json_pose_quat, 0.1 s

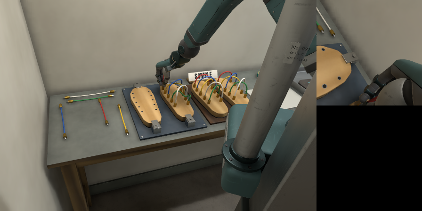R 416 461 58, 2 -2 -100, 60 80 0, 0, tips 15 40 124, 21 55 125, 4 50 125. Base. Camera -436 279 612, 77 18 -61, 27 -96 6
{"arm": {"position": [0.416, 0.461, 0.058], "rotation": [0.013, 0.316, 0.949, -0.006], "gripper": 0.000, "thumb": [0.015, 0.040, 0.124], "index": [0.021, 0.055, 0.125], "middle": [0.004, 0.050, 0.125]}, "base": [0.000, 0.000, 0.000]}

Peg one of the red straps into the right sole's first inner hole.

{"arm": {"position": [0.407, 0.469, 0.071], "rotation": [0.013, 0.303, 0.953, -0.006], "gripper": 0.018, "thumb": [0.015, 0.028, 0.125], "index": [0.021, 0.065, 0.126], "middle": [0.004, 0.065, 0.126]}}
